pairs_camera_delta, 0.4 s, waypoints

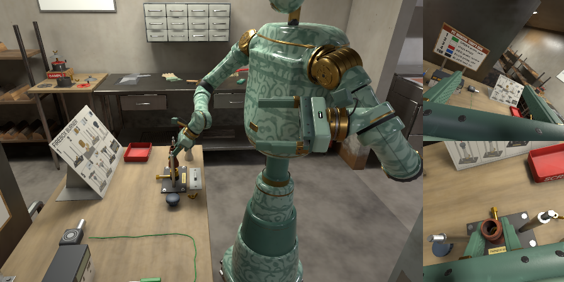R -174 59 1215, -63 70 33, -7 -48 88, 28. L 105 -37 562, -98 -3 20, 15 -75 64, 110. Base. Camera 757, 1 -88 -47

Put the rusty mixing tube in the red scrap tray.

R: position x=-44 y=-81 z=-11 rotation rx=-0.1 ry=+0.8 rz=+0.4 grip=-10 | L: position x=+0 y=+0 z=+0 | base forward=+0 left=+0 turn_left=+0.0
